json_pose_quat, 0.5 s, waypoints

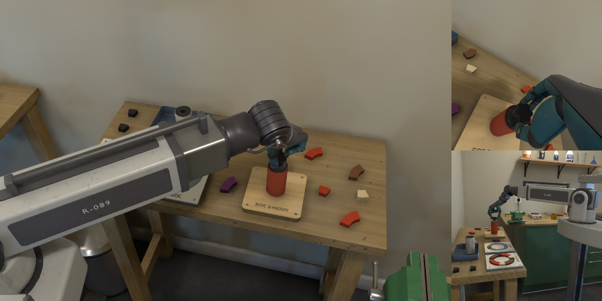R 377 -535 147, -1 1 -100, 85 -52 -1, 29, tips 14 24 121, 25 69 123, 6 68 122, -9 31 75, -18 31 67. Base. Camera -318 -426 883, 70 2 -71, 0 -100 -2
{"arm": {"position": [0.377, -0.535, 0.147], "rotation": [0.005, -0.871, -0.491, 0.000], "gripper": 0.029, "thumb": [0.014, 0.024, 0.121], "index": [0.025, 0.069, 0.123], "middle": [0.006, 0.068, 0.122], "ring": [-0.009, 0.031, 0.075], "little": [-0.018, 0.031, 0.067]}, "base": [0.000, 0.000, 0.000]}

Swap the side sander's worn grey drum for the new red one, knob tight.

{"arm": {"position": [0.377, -0.533, 0.147], "rotation": [0.005, -0.997, 0.079, -0.003], "gripper": 0.016, "thumb": [0.017, 0.030, 0.120], "index": [0.023, 0.062, 0.122], "middle": [0.007, 0.068, 0.122], "ring": [-0.008, 0.029, 0.069], "little": [-0.015, 0.031, 0.060]}}
